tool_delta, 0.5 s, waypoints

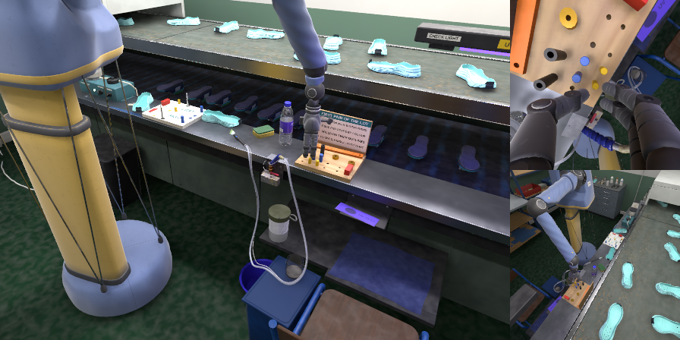R 237 737 1263, 0 100 -7, -12 -7 -99, 20, tips 0 -22 176, 15 21 178, -15 20 178. Base. Camera 1562, 0 55 83, 100 -1 0

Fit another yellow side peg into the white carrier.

R500498528500500500501t500501500i500500500m500499500 B500500500
